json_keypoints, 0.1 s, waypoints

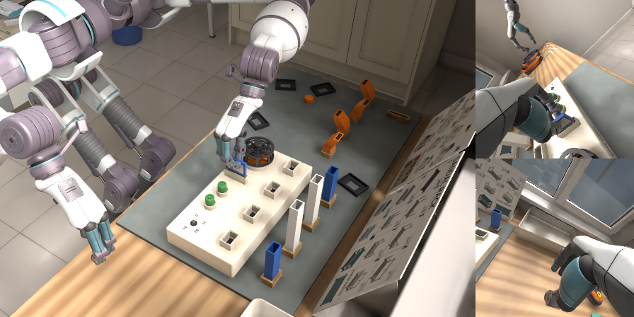R 641 -623 235, 0 0 -100, 97 -26 0, 45, tips 22 26 153, 30 90 155, 6 91 155. L 690 -179 144, 19 -3 -98, 5 100 -3, 2, tips 22 -47 152, 34 -70 154, 10 -69 154. Base. Camera 1241 -1024 1077, -40 62 -68, 83 55 1
{"right": {"points": [641.8, -623.1, 355.4, 610.0, -615.2, 235.5, 672.4, -631.7, 235.3], "thumb": [21.6, 25.5, 152.8], "index": [29.6, 90.4, 154.5], "middle": [6.1, 90.5, 154.8]}, "left": {"points": [668.1, -174.7, 262.0, 690.9, -167.7, 143.9, 689.9, -189.9, 144.4], "thumb": [22.1, -46.7, 152.5], "index": [33.7, -69.8, 154.1], "middle": [10.0, -69.0, 154.3]}, "base": [0.0, 0.0, 0.000]}

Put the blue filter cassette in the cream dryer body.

{"right": {"points": [642.1, -623.2, 356.1, 610.3, -615.3, 236.2, 672.8, -631.8, 236.0], "thumb": [21.4, 25.7, 152.9], "index": [29.7, 90.2, 154.5], "middle": [5.2, 91.4, 154.8]}, "left": {"points": [667.3, -175.6, 244.1, 689.8, -168.8, 126.0, 689.1, -188.7, 126.4], "thumb": [24.6, -67.8, 144.4], "index": [31.7, -60.6, 150.6], "middle": [8.2, -57.7, 148.9]}, "base": [0.2, -0.2, 0.000]}
